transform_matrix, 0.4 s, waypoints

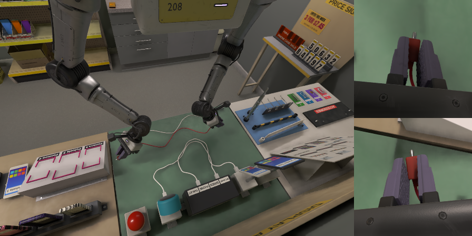R 166 -300 88, 27 -65 -71, -92 -38 0, 14. L 124 219 86, 17 70 -69, 97 -23 0, 14. Base. Camera 502 -205 788, -54 24 -81, 30 95 8
right matrix: 0.273 -0.924 0.267 0.166 -0.659 -0.382 -0.648 -0.300 0.701 0.001 -0.713 0.088; gripper: 0.014
left matrix: 0.160 0.973 0.169 0.124 0.675 -0.233 0.700 0.219 0.720 0.002 -0.694 0.086; gripper: 0.014
base: 0.000 0.000 0.000

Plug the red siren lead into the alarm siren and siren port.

right matrix: 0.541 -0.653 0.530 0.234 -0.463 -0.757 -0.461 -0.294 0.703 0.004 -0.712 0.088; gripper: 0.000
left matrix: 0.448 0.763 0.466 0.198 0.528 -0.646 0.551 0.158 0.722 -0.001 -0.692 0.087; gripper: 0.000
